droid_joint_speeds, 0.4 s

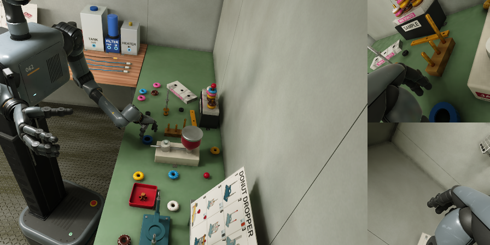R joints -15 69 49 144 -144 66 -42, 488 -323 663, 93 37 -3, 37 -93 1, 96, tips 17 -13 122, 29 106 123, 6 107 125, -18 107 121. L joints -10 20 -25 100 -23 -86 99, 428 318 68, 1 -1 -100, -33 -94 0, 79, tips 16 1 124, 28 -94 125, 6 -95 124, -13 -40 67. Torso joints 834. Base. Camera 912 -717 1171, -20 73 -66, 92 36 12

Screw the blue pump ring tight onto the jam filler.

[0.00, 0.00, 0.00, 0.00, 0.00, 0.00, 0.00, 0.00, 0.000, 0.000, 0.000, 0.000, 0.000, 0.000, 0.000, 0.000, 0.000, 0.000, 0.000, 0.000, 0.01, -0.04, -0.04, -0.24, -0.05, 0.19, 0.12, 0.39, 0.001, -0.026, 0.001, -0.002, 0.013, 0.001, 0.000, 0.016, 0.000, 0.000, 0.000, 0.000, 0.000, 0.000, 0.000, 0.000]
